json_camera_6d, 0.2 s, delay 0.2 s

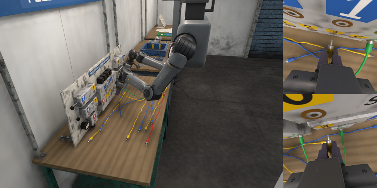R -148 -176 1710, -35 77 53, 22 -49 85, 14. L -195 -8 1555, -35 77 53, 22 -49 85, 14. Base. Camera 871, -2 -87 -49
{"right": {"position": [-0.148, -0.176, 1.710], "rotation": [-0.909, -0.417, -0.005, 0.219, -0.487, 0.846], "gripper": 0.014}, "left": {"position": [-0.195, -0.008, 1.555], "rotation": [-0.911, -0.411, -0.003, 0.217, -0.488, 0.845], "gripper": 0.014}, "base": [0.000, 0.000, 0.000]}

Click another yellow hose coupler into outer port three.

{"right": {"position": [-0.150, -0.174, 1.711], "rotation": [-0.909, -0.416, 0.003, 0.225, -0.486, 0.845], "gripper": 0.000}, "left": {"position": [-0.198, -0.006, 1.557], "rotation": [-0.912, -0.411, -0.004, 0.217, -0.490, 0.844], "gripper": 0.000}, "base": [0.000, 0.000, 0.000]}
